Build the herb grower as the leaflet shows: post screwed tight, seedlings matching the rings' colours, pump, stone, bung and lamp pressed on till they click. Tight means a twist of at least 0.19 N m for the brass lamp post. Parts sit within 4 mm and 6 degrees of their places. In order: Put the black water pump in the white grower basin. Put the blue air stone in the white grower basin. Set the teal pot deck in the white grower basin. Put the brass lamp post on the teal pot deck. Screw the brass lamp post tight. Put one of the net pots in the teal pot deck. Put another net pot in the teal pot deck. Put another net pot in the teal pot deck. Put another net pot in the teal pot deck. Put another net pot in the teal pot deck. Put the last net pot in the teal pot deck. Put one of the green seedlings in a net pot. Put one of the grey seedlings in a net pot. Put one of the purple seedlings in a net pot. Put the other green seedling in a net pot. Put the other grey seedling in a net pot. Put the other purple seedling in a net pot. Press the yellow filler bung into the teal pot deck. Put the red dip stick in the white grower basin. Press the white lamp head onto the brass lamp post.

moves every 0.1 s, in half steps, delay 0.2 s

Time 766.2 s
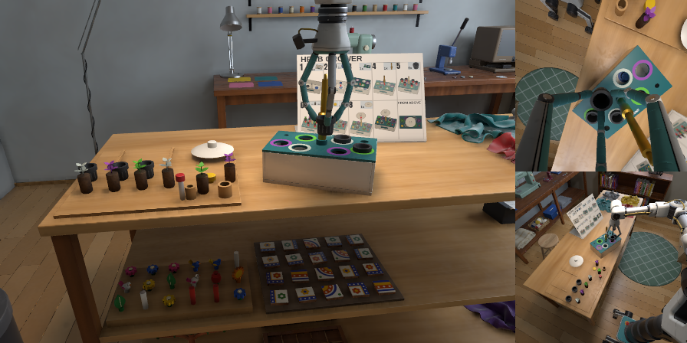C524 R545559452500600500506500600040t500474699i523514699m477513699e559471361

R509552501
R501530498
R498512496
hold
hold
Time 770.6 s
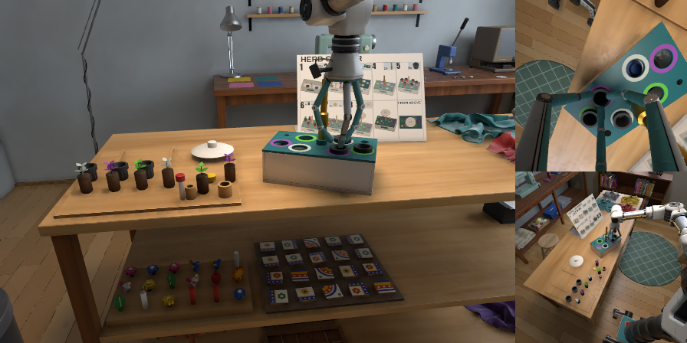C524 R550572453500600500498500600014t500482695i510506693m490506693e557475363

R374498442500462500500
R367500454499460502500
R361502469499460502500
R358502485499460502500e480524544
R358502501499460502500
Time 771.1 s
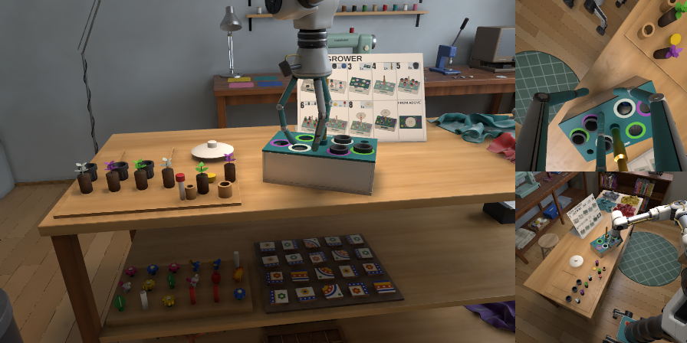C524 R529570442501600501473500596055t500466700i529517699m470517699e560473359

R361502517500462500500
R361502529500462500500
R362502536500464500500
R364500539500464500500
R365500542500464500500
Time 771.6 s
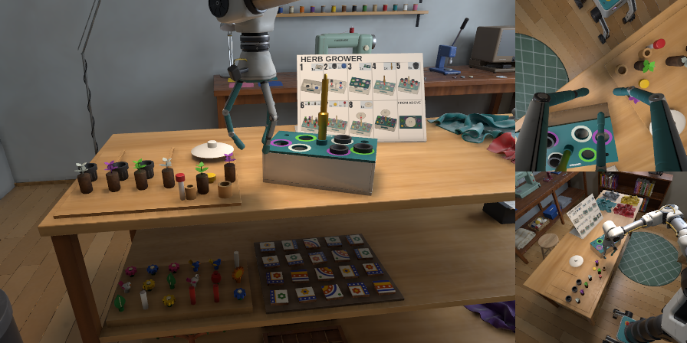C524 R499571443500600500447500585056t500466700i529517699m470517699e553480371

R367502543500464500500
R365502542500464500500
R365502542500464500500e410524580
R365500542502464501500
R367500543502464501500
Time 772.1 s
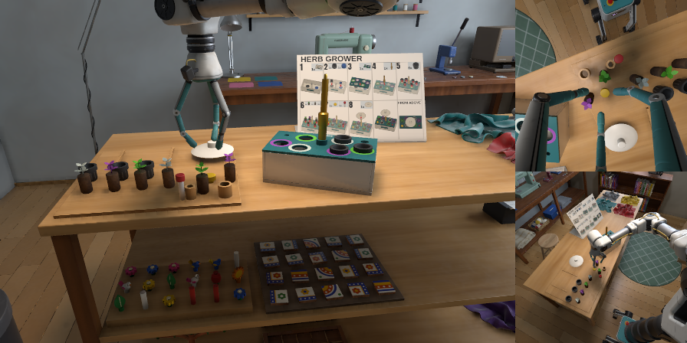C524 R471572452500600500426500567056t500466700i529517699m470517699e537490390

R367504543502464501500
R368508541500462500500
R380526537500466500500
R403550527502474501500
R436564519502484501500
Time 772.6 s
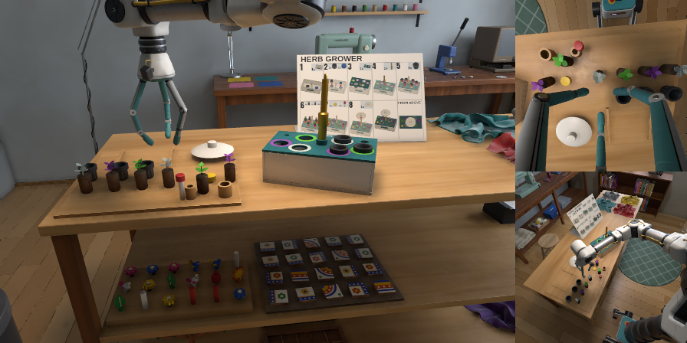C524 R443573462500600499411500545056t500466700i529517699m470517699e514494405

R465560508
R486542504
R497524498
hold
hold
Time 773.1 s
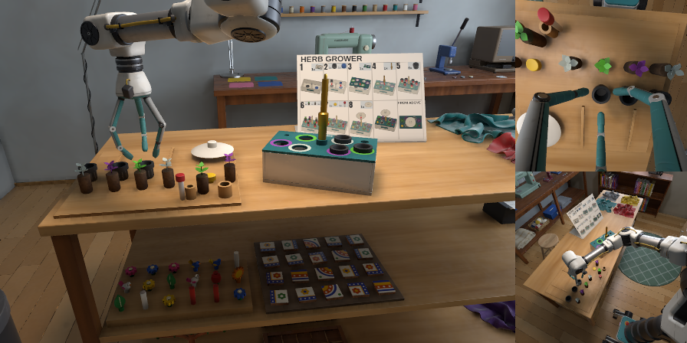C524 R429584466500600499406500534056t500466700i529517699m470517699e500499409

hold
R499508497
R498520496
R498528496e494506499
R497528498
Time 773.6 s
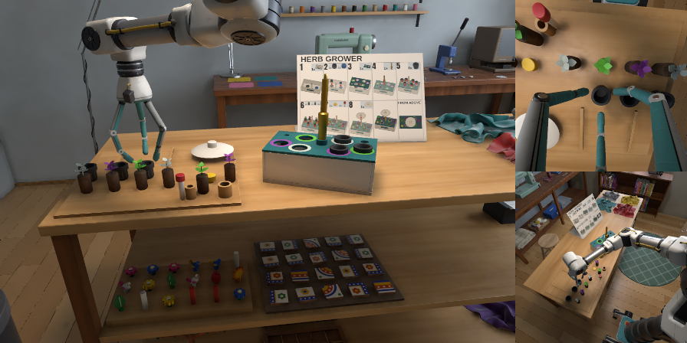C524 R429586466500600500406500534056t500466700i529517699m470517699e500500409

R497518498
hold
hold
hold
R499500497t500503500i498499500m502499500
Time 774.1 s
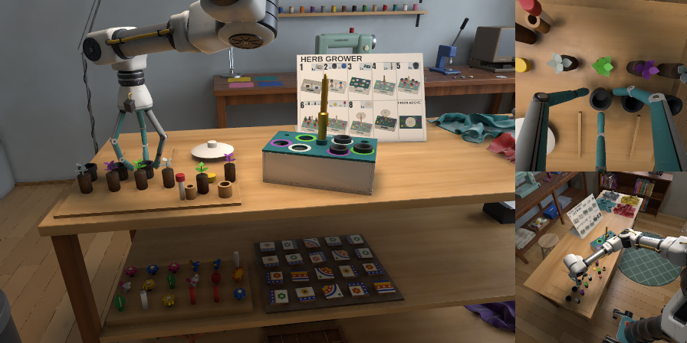C524 R429591466500600500406500534056t500466700i529517699m470517699e499501409

R501502498t500505500i496498500m504498500
Rt500505500
Rt500505500i496498500m504498500
Rt500504500i496498500m504498500
Rt500501500i500499500m500500501
Rt500505499i495497499m505497499
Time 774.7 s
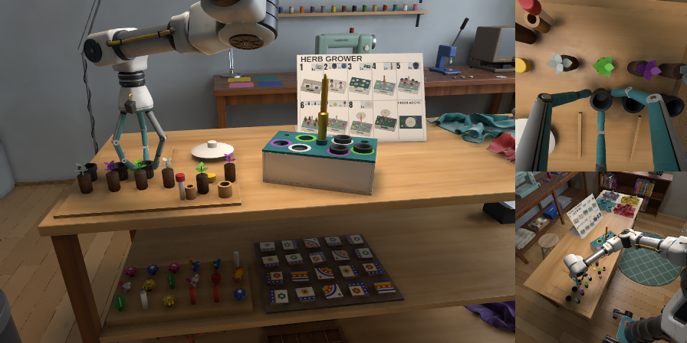C524 R429591466500600500406500534044t500472700i524514699m475514699e499501409

Rt500509498i490494497m511494497
Ri489494497
R498494499t500508498m510494497
R498480499
R498460499i490494497
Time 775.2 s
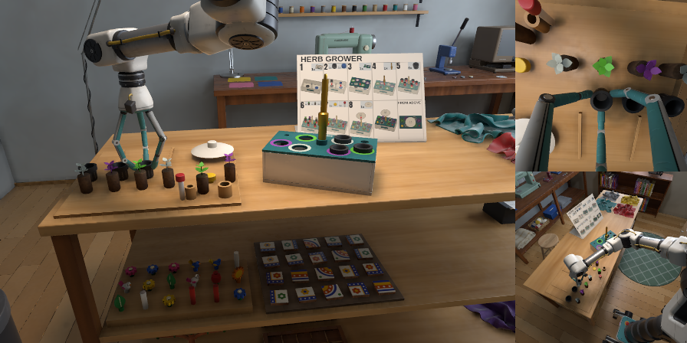C524 R429591466500600500406500534039t500475699i523513699m477514699e499501409

R505434503
R517420507
R541428526
R567446541
R595466552
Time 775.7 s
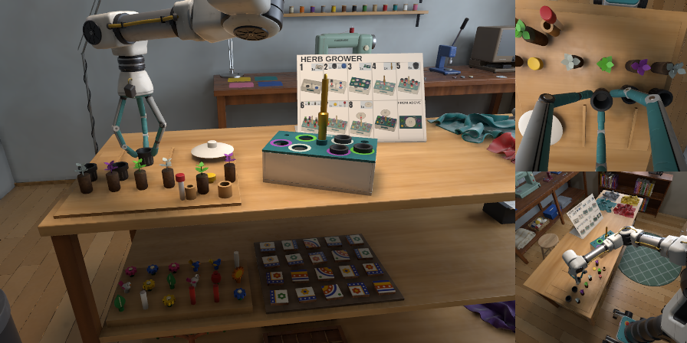C524 R431581468500600500406500534039t500475699i523513699m477514699e501498410

R610474554
R620480548501500498500e551470488
R623480539
R627480527
R629478517
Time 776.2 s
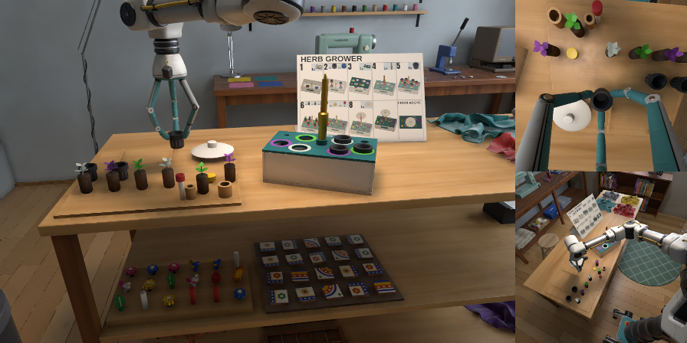C524 R452574478500600500406500534039t500475699i523513699m477514699e510492408

R630480506
R632478500
R632480495
R630480494
R630480494e553474464
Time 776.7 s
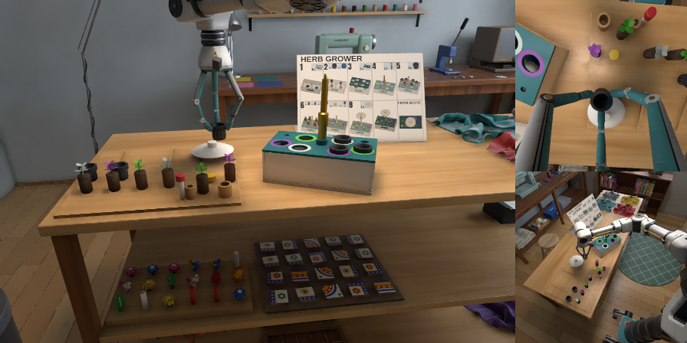C524 R480570482500600500406500534039t500475699i523513699m477514699e523487402

R630478494
R632478495
R630478494
R630478494
R626480494
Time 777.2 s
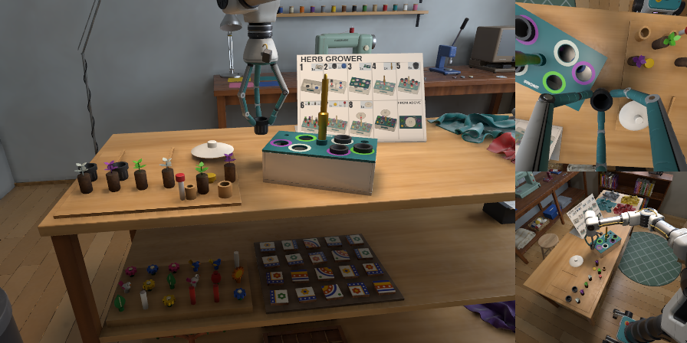C524 R508567481500600500406500534039t500475699i522513699m477514699e535482394

R611492495
R591504495
R556520495
R528528495
R509522496
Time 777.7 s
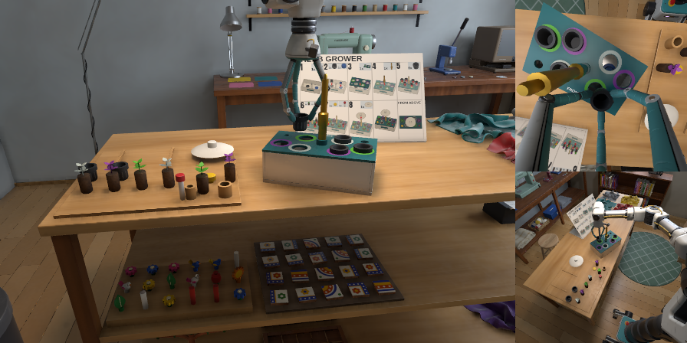C524 R533566480500600500406500534039t500475699i522513699m477514699e541480389

hold
hold
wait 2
R498498496
R499500497
R499504497
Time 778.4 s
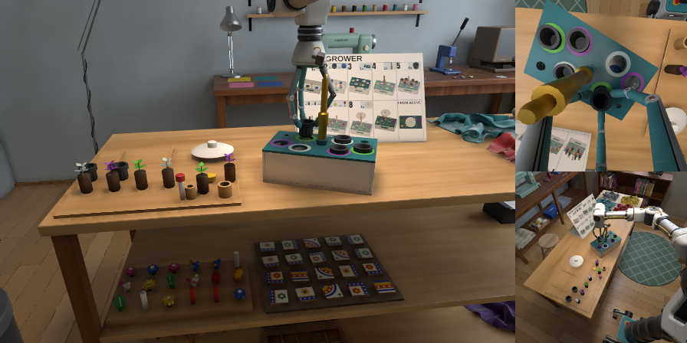C524 R535569480500600500406500534039t500475699i522513699m477514699e541481388

R499508497
R498510496
R498510496e494500506
R498510496
R498510496
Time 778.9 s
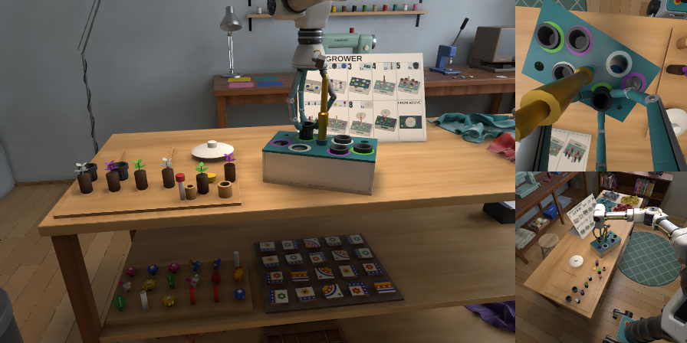C524 R535571480500600500406500534039t500475699i522513699m477514699e540482388

R497510498
R497510498
R498510496
R498510496
R498510496
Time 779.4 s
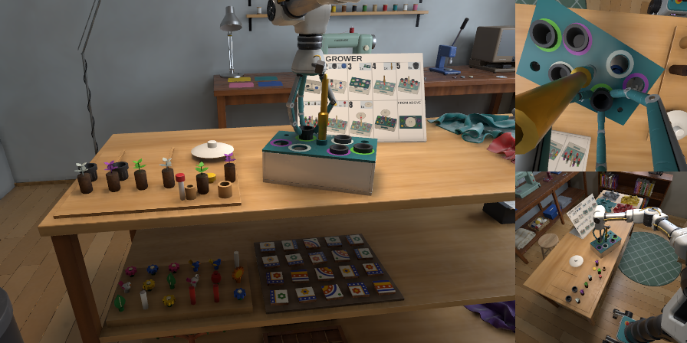C524 R535574480500600500406500534039t500475699i523513699m477514699e540482389

R498510496
R499510497
R499510497
hold
hold
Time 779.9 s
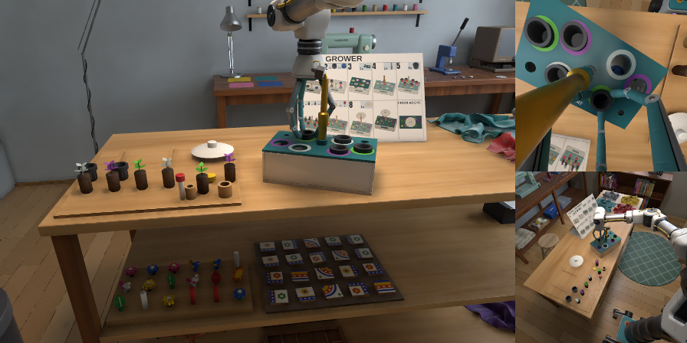C524 R535577480500600500406500534039t500475699i522513699m477514699e539483389

R498500496
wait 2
Rt500504499i495497499m505497499
Rt500500501i500500501m500500501
Rt500499500i501501500m499500500
Rt500498500i502501500m499501500
Rt500498500m498501500
Rt500497500i503501500m497502500
Rt500492500i507504500m493504500
Rt500490500i508504500m492504500
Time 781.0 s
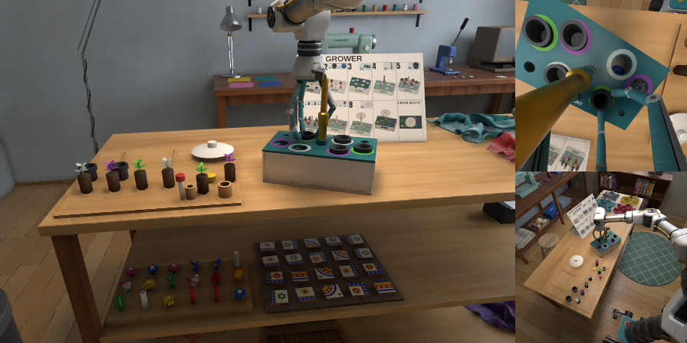C524 R535578480500600500406500534043t500473699i524514699m475514699e539484389

Rt500491500i507504501m493504501
Rt500494500i505503501m495502501
R498490496t500499500i502501501m499501501
R498472496t500509498i490494498m510494498
R490456501t500523495i473484492m527484492
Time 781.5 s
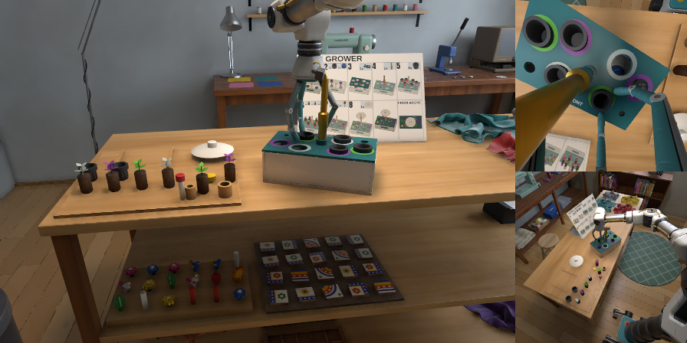C524 R535578480500600500406500534061t500462699i531518699m469518699e539484389

R476448505t500535490i458476483m542476483
R449458512t500492503i510506503m490506503
R419478520
R391494525
R375504525e453514542
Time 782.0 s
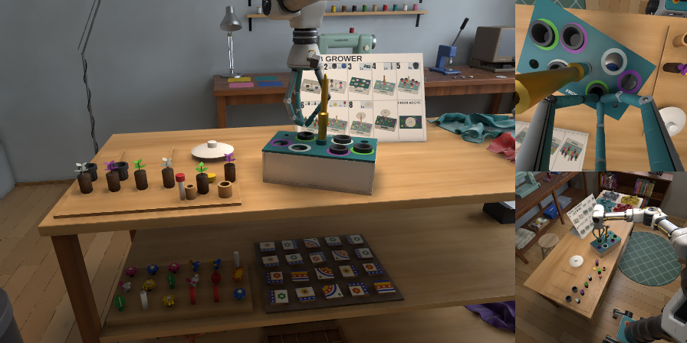C524 R531570482500600500406500534023t500478697i514508695m486508696e540481390

R365506517m498501500e452516539
R364506507e455516534
R364508496e460514530
R363508486
R363508477
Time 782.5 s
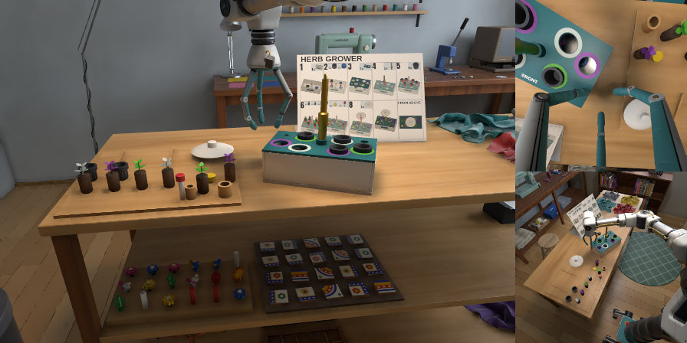C524 R504571486500600500406500534055t500466700i529517699m471517699e531484397

R366508469
R368508465
R369508464
R366508464
R366508464e449518524
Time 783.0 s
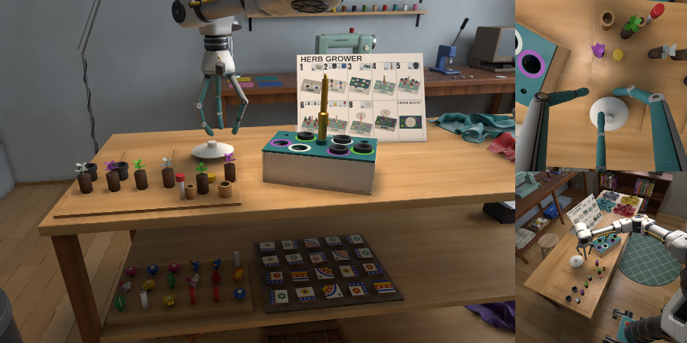C524 R476574481500600500406500534055t500466700i529517699m471517699e523488402

R366508464e444516525
R368508465
R369508464
R367508463
R367508463
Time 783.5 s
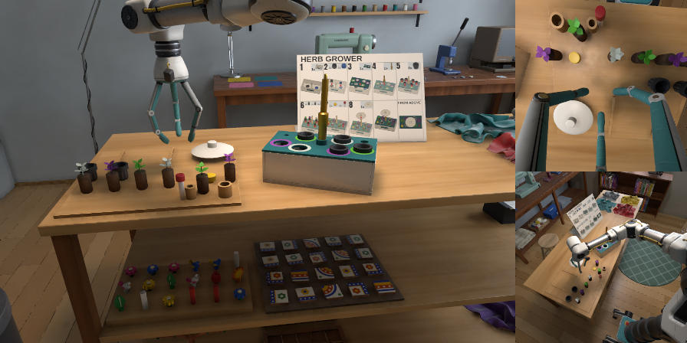C524 R448576474500600500406500534055t500466700i529517699m471517699e512492407

R367508463
R376514468e422516520
R391522472
R421530480
R453536485
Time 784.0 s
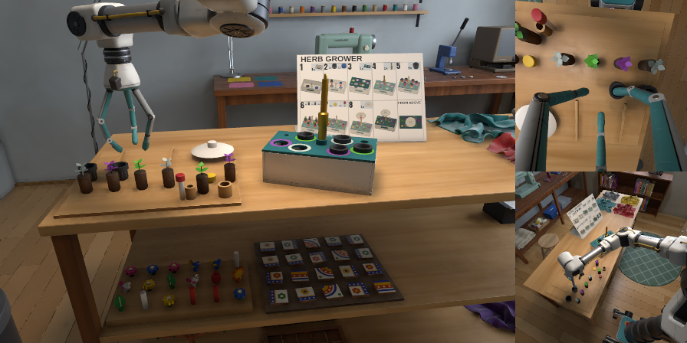C524 R421579467501600500406501534055t500466700i529517699m471517699e495497412

R480532491
hold
hold
hold
hold
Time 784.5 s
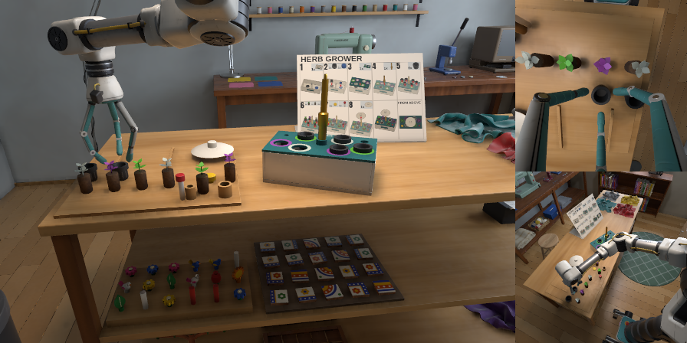C524 R413585465500600500406500534055t500466700i529517699m471517699e487500413

R499510497
R498522496
R498530496
R498528496
hold
R498508496
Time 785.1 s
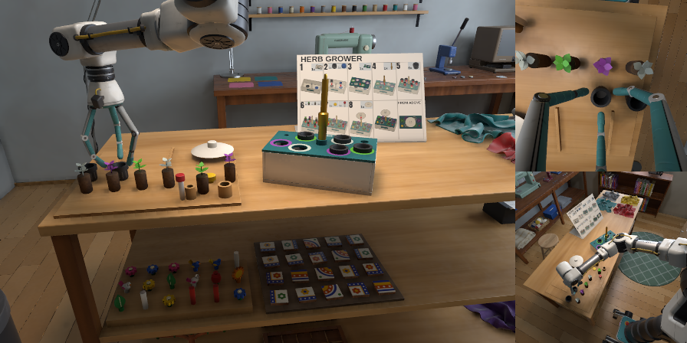C524 R413588465500600500406500534055t500466700i529517699m471517699e487502412

hold
hold
hold
R498500499t500503500i498499500m502499500
R500502500t500505500i496498500m504498500
Rt500505500
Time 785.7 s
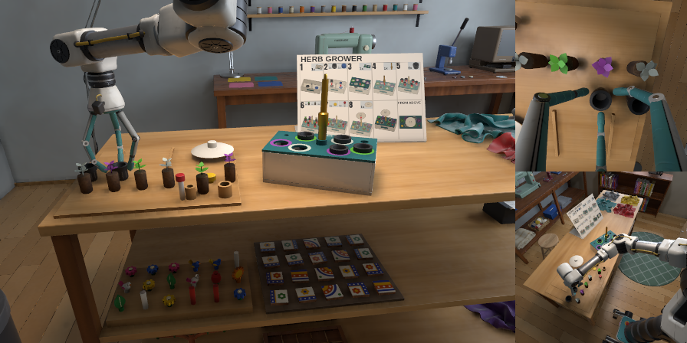C524 R412591464500600500406500534055t500466700i529517699m471517699e486503412

Rt500506500i496498500m504498500
R498498499i496498500m504498500
Rt500504499i496497499m504497499
Rt500507498i491494498m509494498
Rt500508497i490494497m510494497
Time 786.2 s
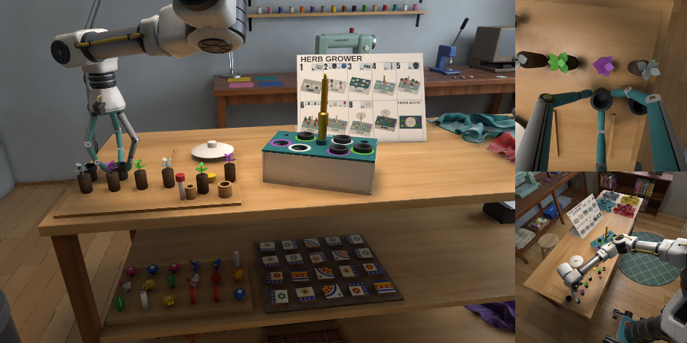C524 R413591465500600500406500534042t500474700i524514699m476514699e486503411

Rt500508498
R499494497
R499480497t500507499
R502460497
R515434497500498500500
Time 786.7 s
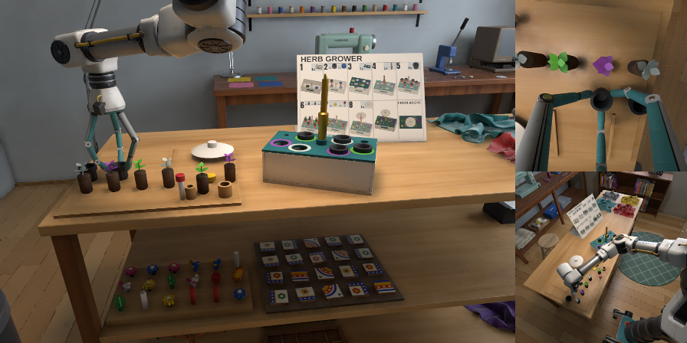C524 R413591465500600500406500534039t500475699i523513699m477514699e486503412

R536416498
R568420498500498500500
R595436495e590464487
R617454493500498500500e603466478
R626464494
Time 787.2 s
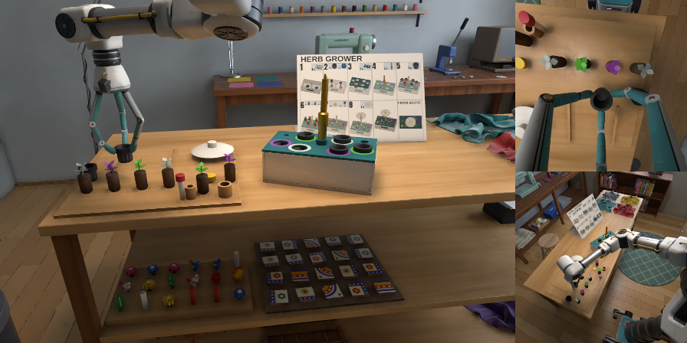C524 R420578465500600500406500533039t500475699i523513699m477513699e493498412

R629470493498498499500
R629472493498498499500
R629472493498498499500
R629472493500498500500
R629472493500498500500
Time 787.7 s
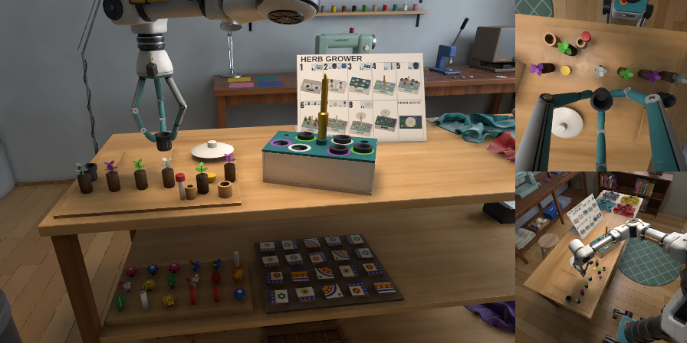C524 R447571464500600500405500532039t500475699i523513699m477513699e515492406

R628472495
R628472495498498499500e574462448
R628472495
R628476495499498497500
R629482493501498498500
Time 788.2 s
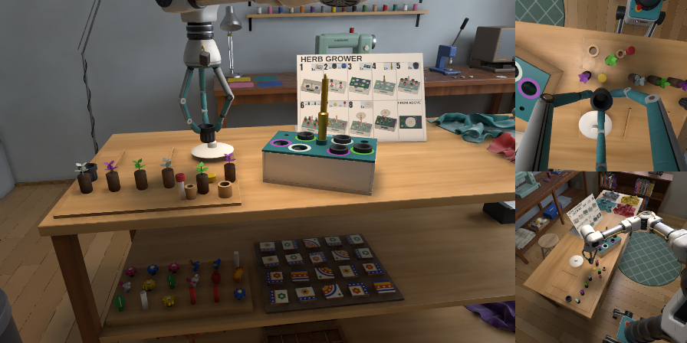C524 R475565463500600500405500530039t500475699i523513699m477513699e533486394

R630490494501498498500
R631498493500498500500
R631508493
R629516493500498500500
R620522495501498498500
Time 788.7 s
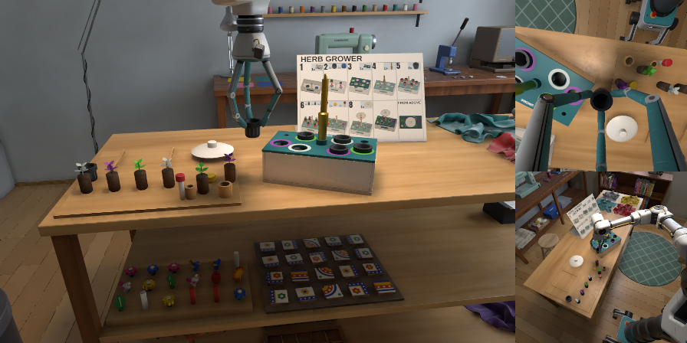C524 R503563462500600500404500529039t500475699i523513699m477513699e545480383

R607524495
R584522495501498498500e514492480
R558516496
R530508496
hold
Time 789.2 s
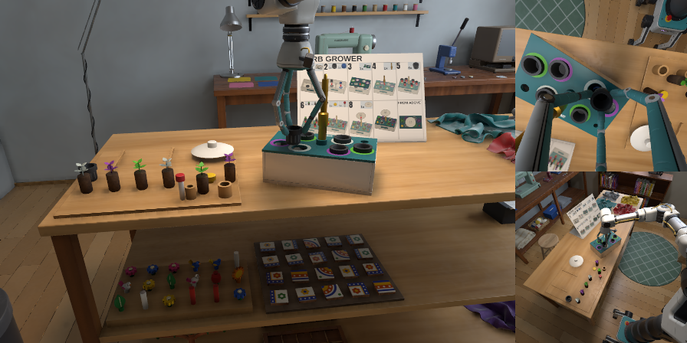C524 R526568462500600500404500527039t500475699i523513699m477513699e551478375

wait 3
R499498497
R499500497
R499504497
R499508497
R498510496
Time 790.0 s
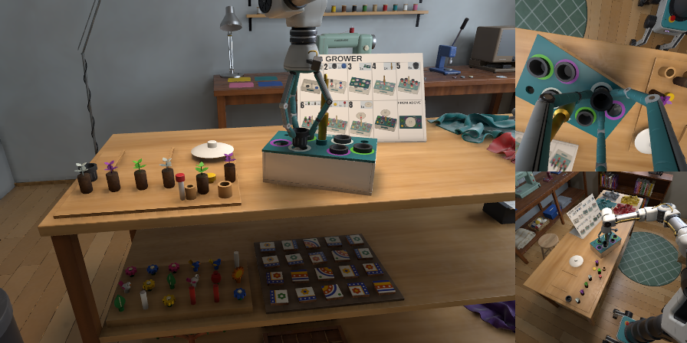C524 R529569462500600500404500527039t500475699i523513699m477513699e552477374

R498512496i490495497m510494497
R497510498
R497510498
R497510498
R498512496
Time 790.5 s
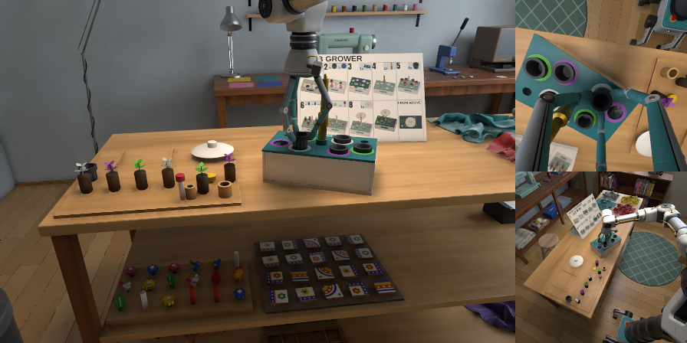C524 R529572461500600500404500527039t500475699i523513699m477513699e552478374

R499512497
R499510497
R498510499
R497510498
R497510498
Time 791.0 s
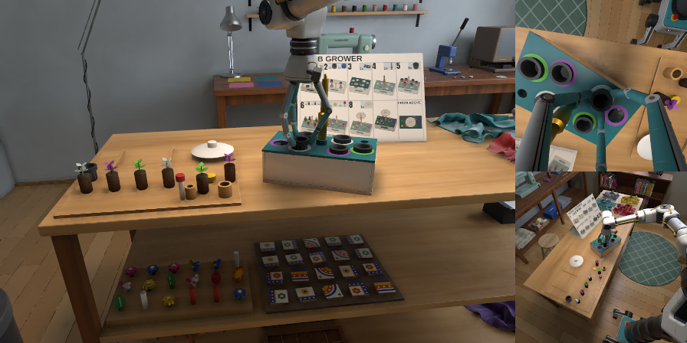C524 R529575461500600500404500527039t500475699i523513699m477513699e551479374

R498510496
hold
R499502497
R499496497
hold
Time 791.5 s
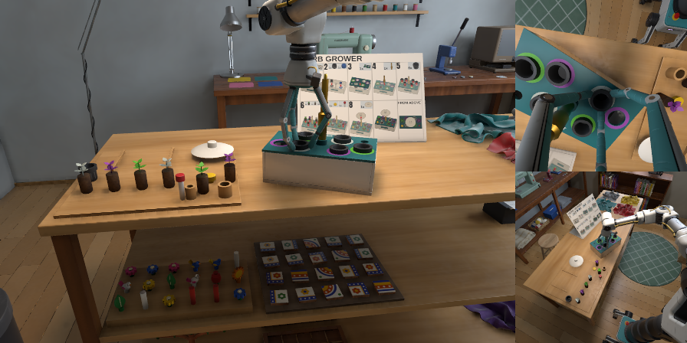C524 R529578462500600500404500527039t500475699i523513699m477513699e551480375

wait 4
Rt500505499i493496498m508496498
Rt500502500i498499500m503499500
Rt500499500i501500500m499500500
Rt500499500i501501500m499500500
Rt500498500i501501500m498501500
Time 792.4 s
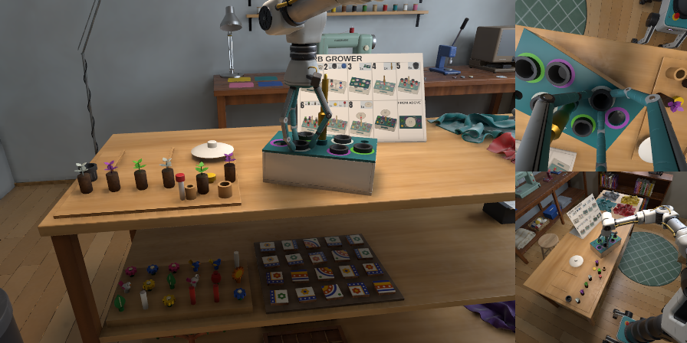C524 R529577462500600500404500527041t500474699i523514699m477514699e551480375

Rt500498500i502501500m498501500
Rt500494500i505503500m495503500
Rt500494500m495503500
hold
Rt500498500
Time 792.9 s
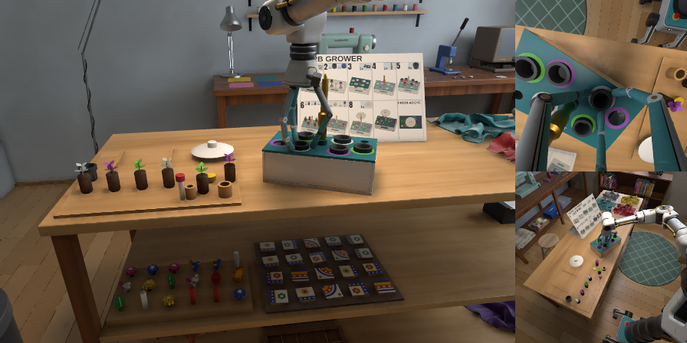C524 R529577462500600500404500527051t500469699i528516699m472516699e551480375

R497494498
R495478497
R490460497
R471450497
R444454498
R408472500
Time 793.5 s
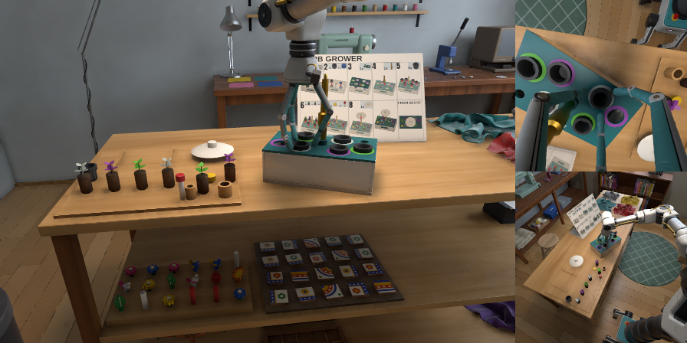C524 R529575462500600500404500527056t500466699i529517699m470517699e551479374

R380490500
R364504500
R357508500
R355508499e453526554
R355508499e449522556
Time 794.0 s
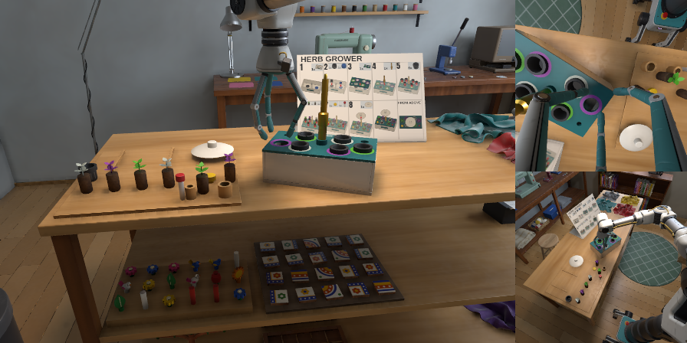C524 R510570462500600500404500527056t500466699i529517699m470517699e548481379

R355508499e446524554
R355508499
R355508499
R358508499
R358508499
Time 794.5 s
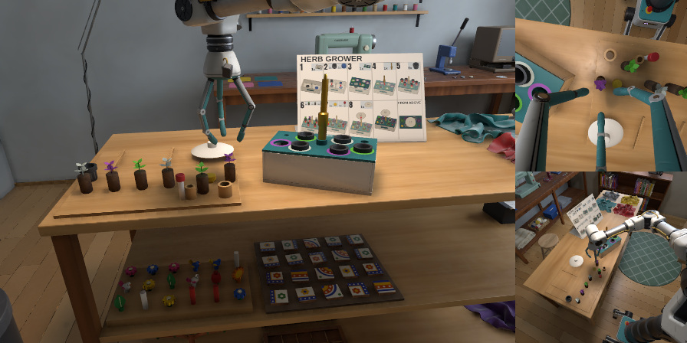C524 R480572462500600500404500527056t500466699i529517699m470517699e536487391

R358508499
R355508499
R355508499e405520549
R355508499
R358508499
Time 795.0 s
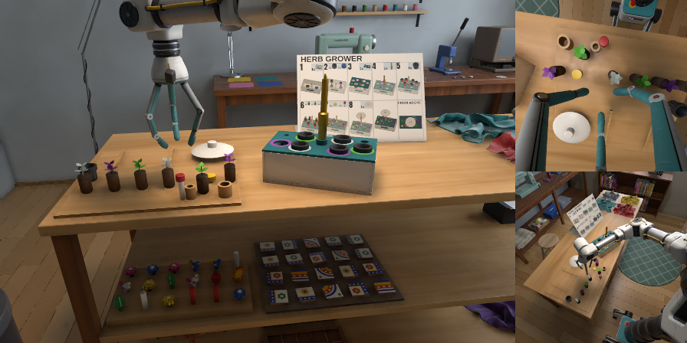C524 R450575463500600500404500527056t500466699i529517699m470517699e518494403

R358508499
R358508499
R357506500
R359508500e379506522
R371516500e387504516
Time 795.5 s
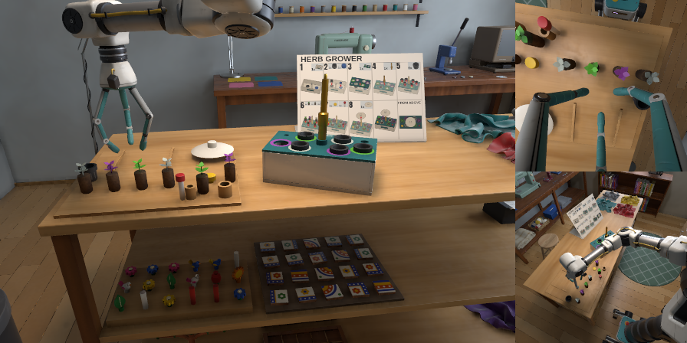C524 R420577463501600500404501527056t500466699i529517699m470517699e495498412

R393524498
R428534498
R460536498
R485528498
hold
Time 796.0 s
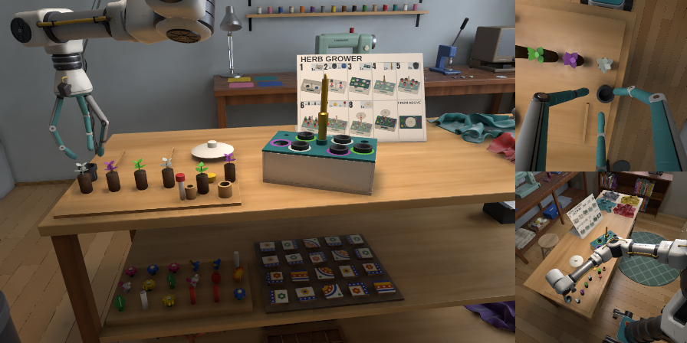C524 R394581463501600500404501527056t500466699i529517699m470517699e471499415

hold
hold
hold
R499510497
R499522497
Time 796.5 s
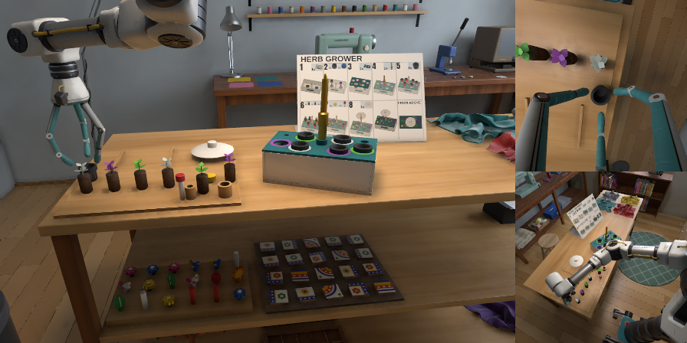C524 R392585463500600500404500527056t500466699i529517699m470517699e469501414

R501530498
R500528500
hold
hold
hold
